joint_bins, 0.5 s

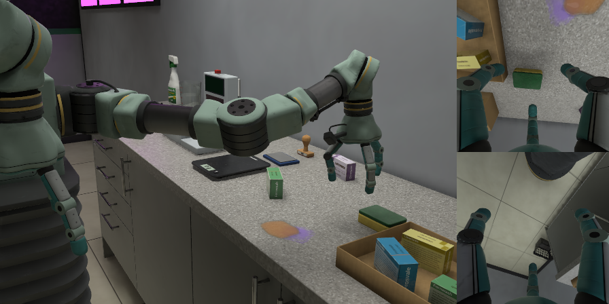R joints 104 6 -77 88 -124 131 127, 451 40 1125, 0 0 -100, 0 100 0, 142, tips 0 -82 147, 71 41 147, -71 41 147. L joints 87 31 68 63 58 132 75, 378 718 1042, 5 9 -99, -83 -55 -9, 102, tips 0 59 147, 51 -30 146, -51 -30 146. Torso joints 371. Camera 1017 1 1391, -82 48 -30, 51 86 0

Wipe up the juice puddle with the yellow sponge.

128 128 128 128 128 128 128 255 128 128 128 128 128 128 128 128 128 125 138 128 109 145 118 134 183 128 128 128 128 128 128 128 128 128 128
